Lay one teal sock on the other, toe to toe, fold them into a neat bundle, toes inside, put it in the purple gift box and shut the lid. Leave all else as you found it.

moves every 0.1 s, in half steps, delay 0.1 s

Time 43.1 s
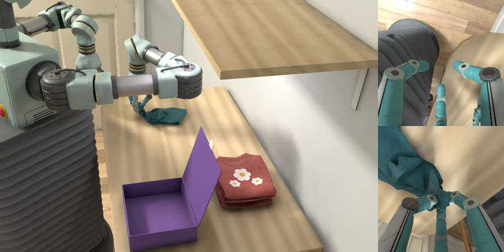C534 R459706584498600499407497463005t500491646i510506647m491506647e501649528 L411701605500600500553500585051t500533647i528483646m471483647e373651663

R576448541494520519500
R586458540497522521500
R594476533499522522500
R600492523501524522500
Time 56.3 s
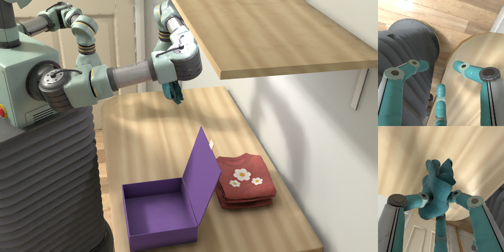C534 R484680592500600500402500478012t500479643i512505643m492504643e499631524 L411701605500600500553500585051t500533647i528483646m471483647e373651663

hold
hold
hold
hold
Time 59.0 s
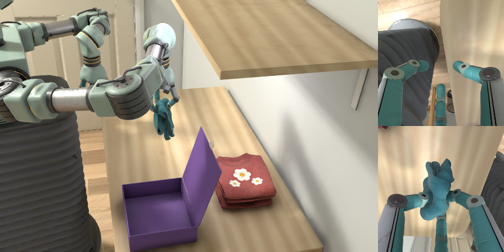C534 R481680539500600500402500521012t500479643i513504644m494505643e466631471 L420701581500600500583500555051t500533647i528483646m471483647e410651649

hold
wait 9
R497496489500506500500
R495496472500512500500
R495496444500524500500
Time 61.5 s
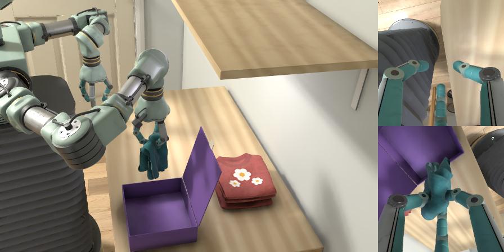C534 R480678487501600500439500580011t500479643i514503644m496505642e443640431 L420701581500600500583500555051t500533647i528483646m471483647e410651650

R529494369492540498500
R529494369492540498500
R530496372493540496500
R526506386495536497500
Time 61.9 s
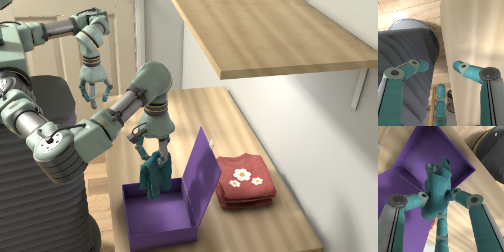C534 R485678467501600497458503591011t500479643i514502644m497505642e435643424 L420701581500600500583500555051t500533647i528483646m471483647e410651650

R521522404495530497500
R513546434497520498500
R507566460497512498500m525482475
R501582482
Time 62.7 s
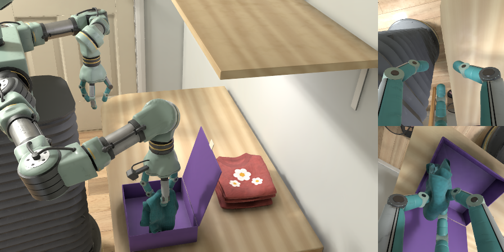C534 R489694449501600493477507597011t500479643i514502643m497505642e428650419 L420701581500600500583500555051t500533647i528483646m471483647e410651650

R485566542
R486558545
R486552545
R487550543
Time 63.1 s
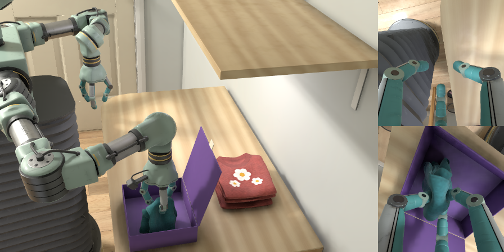C534 R488706454502600493477507597011t500479643i514502643m497505642e428651419 L420701581500600500583500555051t500533647i528483646m471483647e410651650

R486548540
R488544537
R488540532
R491530527
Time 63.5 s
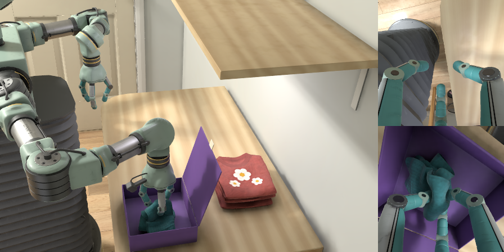C534 R486713461502600493477507597011t500479643i514502643m497505642e430652420 L420701581500600500583500555051t500533647i528483646m471483647e410651650

R494522519
R495514513
hold
hold
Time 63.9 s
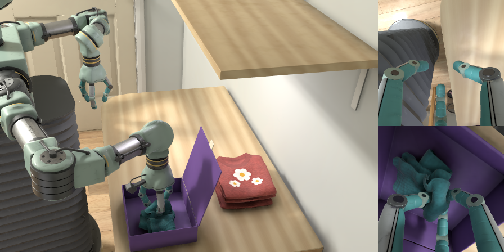C534 R485717464502600493477507597012t500479643i514502644m497506642e432652421 L420701581500600500584500555051t500533647i528483646m471483647e410651650

hold
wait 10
Rt500521490i469488478m522483479
Rt500508497i486498492m504493494
Rt500492502i508510501m481506503
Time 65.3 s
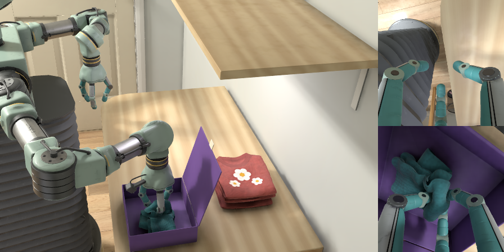C534 R485718464502600493477508597012t500479643i514503644m497506643e432652421 L420701581500600500583500555051t500533647i528483646m471483647e410651650

Rt500486503i516514502m473511504
Rt500484503i519514502m472511503
Rt500486503i515510502m476510502
Rt500489503i505504501m484507500
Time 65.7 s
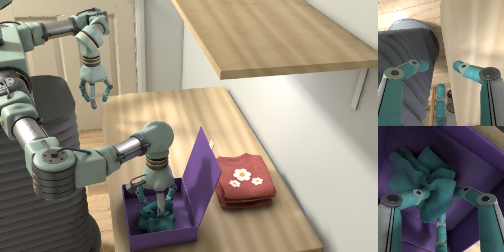C534 R485718465502600493477507597049t500468645i529517646m472516646e432652421 L420701581500600500583500555051t500533647i528483646m471483647e410651650

Rt500491502i500500501m496502500
Rt500502500i493495499m509496499
R497500501t500514496i482489493m523488494
R496500502t500525491i471483485m533482486
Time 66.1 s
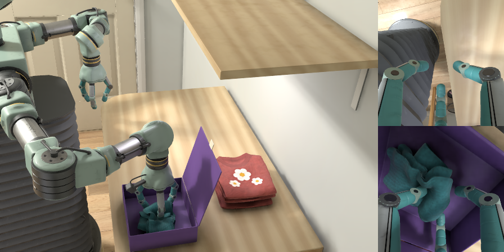C534 R485718465502600493477507597054t500465646i529517646m467518646e432652421 L420701581500600500583500555051t500533647i528483646m471483647e410651650

R494500506t500524491i475485487m528484487
R495496509t500512497i490494497m512493496
Rt500504501i500500503m501499503
R496492507t500502502i502501504m497501504
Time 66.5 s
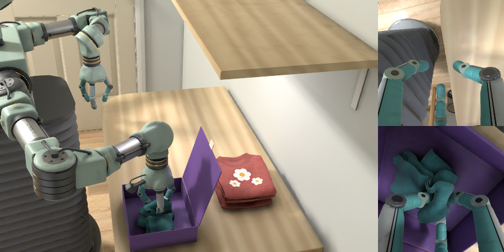C534 R485718465502600493477507597016t500479643i512507640m488508640e432652422 L420701581500600500584500555051t500533647i528483646m471483647e410651650

R497488505t500502501i503501503m497501503
R497486505i502501502m497501502
R496482502t500502500i502501502m497501502
R496476502i503501501
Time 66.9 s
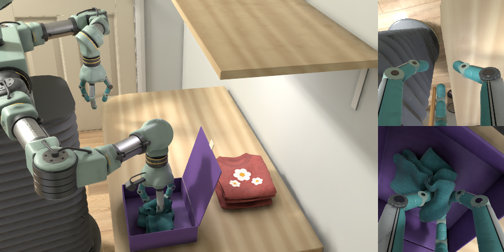C534 R485717466502600493477507597023t500478645i515510644m484510644e433652422 L420701581500600500583500555051t500533647i528483646m471483647e410651650

R496466502t500501500i503501501m498501501
R497452501m498500501
R499440497t500500501i502500501m498500501
R502440489504500500500
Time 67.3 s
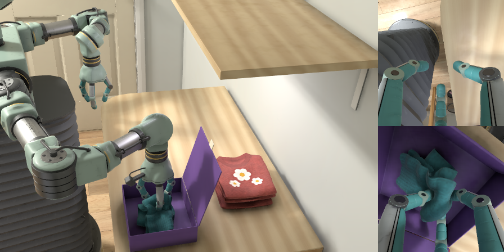C534 R485712466502600493477507597027t500478646i518511645m482511646e433651422 L420701581500600500583500555051t500533647i528483646m471483647e410651650

R505452475508500502500m499500500
R505476468512500503500
R505508468510500503500
R503536479508500502500
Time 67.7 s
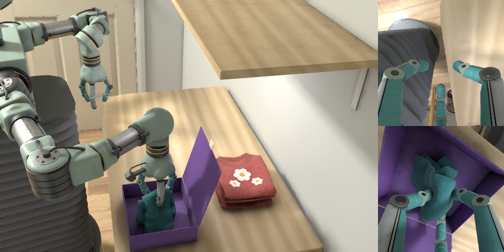C534 R486706463501600497477503597029t500477647i519511646m480512646e431651420 L420701581500600500583500555051t500533647i528483646m471483647e410651650

R500554488
R499552495
R498538499
R497506501
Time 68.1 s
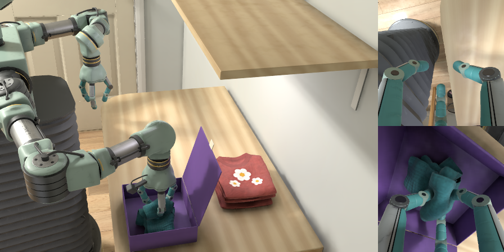C534 R486714461500600500477500597029t500477647i519511646m480512646e429652419 L420701581500600500584500555051t500533647i528483646m471483647e410651650

R497470501
R496436500
R492414498498500499500
R486400496495500497500
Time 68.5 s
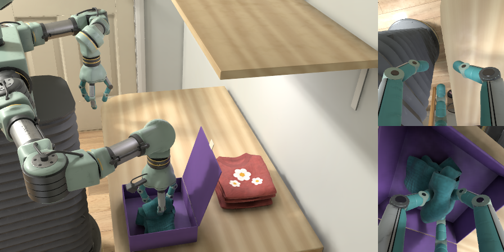C534 R486710461500600500477500597029t500477647i519511646m480512646e429652419 L420701581500600500583500555051t500533647i528483646m471483647e410651650

R475394495490500497500
R472402493490500497500
R472418493489500498500
R480444495
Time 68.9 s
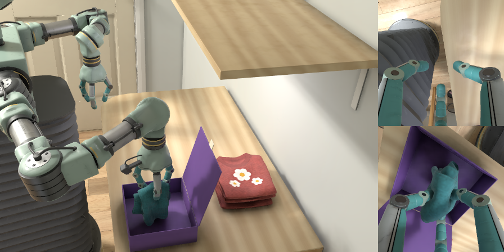C534 R483695460502600496477504597029t500477647i520511646m480512646e428651419 L420701581500600500584500555051t500533647i528483646m471483647e410651650

R488466497
hold
hold
hold
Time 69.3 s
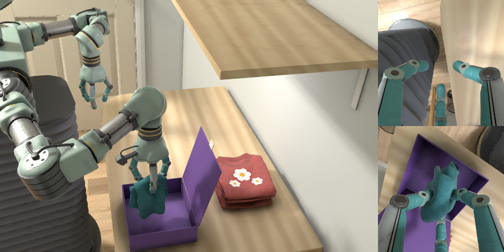C534 R481690459502600494477507597029t500477647i520511646m480512646e428650419 L420701581500600500583500555051t500533647i528483646m471483647e410651650

hold
hold
hold
hold
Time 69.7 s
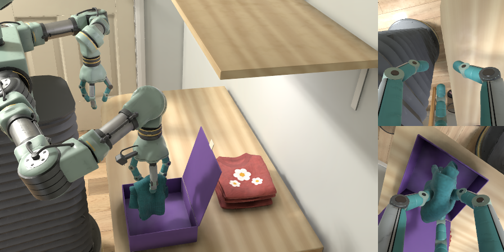C534 R481690459502600494477507597029t500477647i520511646m480512646e428650419 L420701581500600500583500555051t500533647i528483646m471483647e410651650

hold
hold
hold
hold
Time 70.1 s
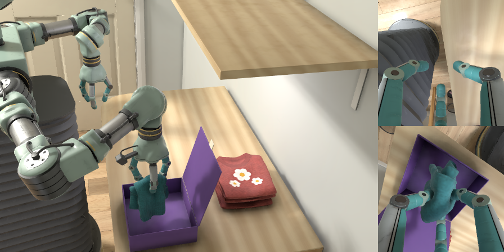C534 R481690459502600494477507597029t500477647i520511646m480512646e428650419 L420701581500600500584500555051t500533647i528483646m471483647e410651650

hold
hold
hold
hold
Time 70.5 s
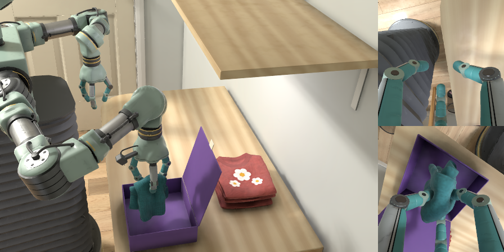C534 R481690459502600494477507597029t500477647i520511646m480512646e428650419 L420701581500600500583500555051t500533647i528483646m471483647e410651650

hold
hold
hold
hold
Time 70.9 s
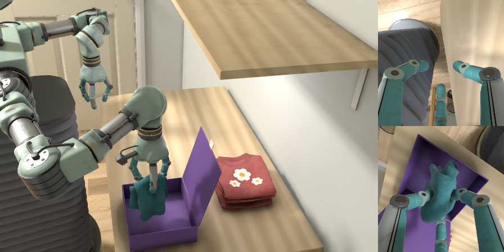C534 R481690459502600494477507597029t500477647i520511646m480512646e428650419 L420701581500600500583500555051t500533647i528483646m471483647e410651650

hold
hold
R500502496
R506508490
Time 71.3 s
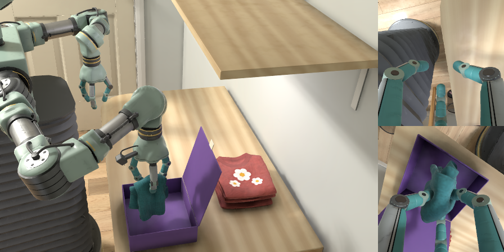C534 R481690459502600494477507597029t500477647i520511646m480512646e428650419 L420701581500600500583500555051t500533647i528483646m471483647e410651650

R515518478
R521526471500498500500
R524536470
R521544475
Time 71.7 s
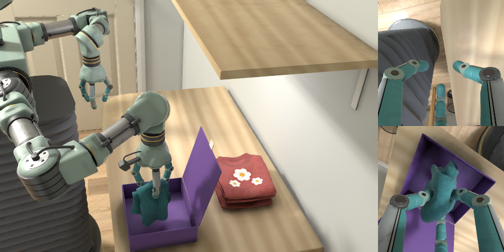C534 R484693456501600494477506597029t500477647i520511646m480512646e428650419 L420701581500600500583500555051t500533647i528483646m471483647e410651650

R513548494
R504552509
R497554526
R491554536
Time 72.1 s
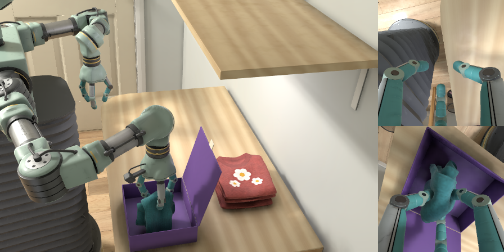C534 R486701454501600494476507597029t500477647i520511646m480512646e428651419 L420701581500600500584500555051t500533647i528483646m471483647e410651650

R489552540
R486548540
R487546539
R488544537
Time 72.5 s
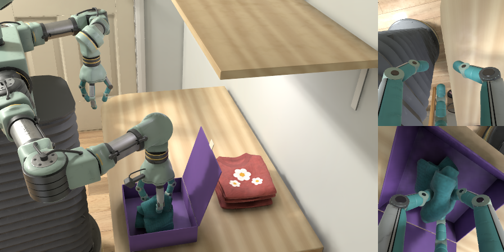C534 R485709460501600493476507597029t500477647i520511646m480512646e429652419 L420701581500600500583500555051t500533647i528483646m471483647e410651650

R487540534
R489536531
R491528525
R492522518
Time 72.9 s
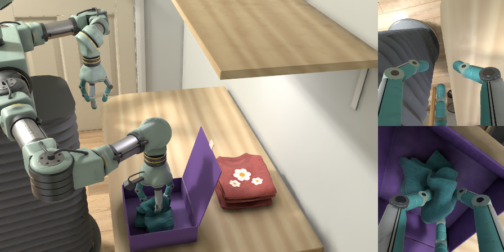C534 R484716465501600493476507597029t500477647i520511646m480512646e431653421 L420701581500600500583500555051t500533647i528483646m471483647e410651650

hold
R496506507
hold
hold
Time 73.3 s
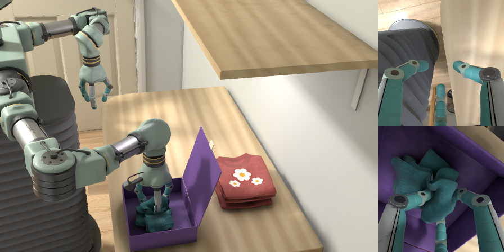C534 R483718467502600493476507597031t500476647i520511646m480512646e432653421 L420701581500600500584500555051t500533647i528483646m471483647e410651650

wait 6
Rt500498500i504502501m496502501
Rt500489500i511506501m489506501
Rt500484500i515509501m485509501
R497502501t500484500i513508500m487508500
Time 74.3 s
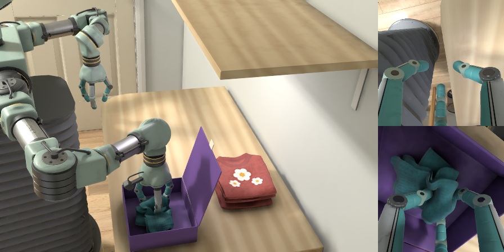C534 R483718467502600493476507597037t500473647i523513647m477513647e433653422 L420701581500600500583500555051t500533647i528483646m471483647e410651650

Rt500485500
Rt500488500
Rt500490501
hold
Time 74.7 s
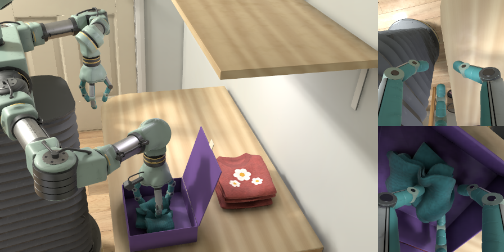C534 R483718468502600493476507597067t500458646i536521647m464521647e433653422 L420701581500600500583500555051t500533647i528483646m471483647e410651650

Rt500496501
R497500501500500500500
R496500502t500499501
hold
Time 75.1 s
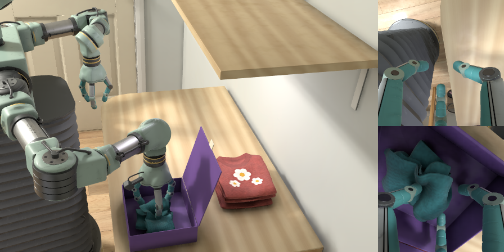C534 R483718468502600493476507597070t500454646i536521647m464521647e433653422 L420701581500600500584500555051t500533647i528483646m471483647e410651650

R496498502t500500501
R496498502t500501500
R495500504
R495500504t500502500
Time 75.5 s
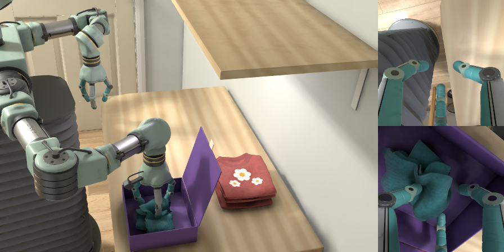C534 R483718468502600493476507597070t500454647i536521647m464521647e433653422 L420701581500600500584500555051t500533647i528483646m471483647e410651650

R497500505t500503500
R497498505t500504500
R496498507t500505500
Rt500506500
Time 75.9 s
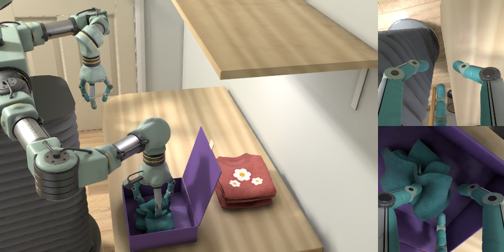C534 R483718469502600493476508597070t500454647i536521647m464521647e433653422 L420701581500600500584500555051t500533647i528483646m471483647e410651650

R494496506
R495492504t500505500
R495488504t500505500
R498484503
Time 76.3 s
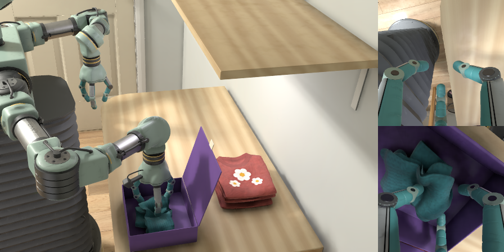C534 R483718469502600493476507597068t500458647i536521647m464521647e434653422 L420701581500600500583500555051t500533647i528483646m471483647e410651650

R498478503
R496472502t500501499
R497458501
R498444499t500499500
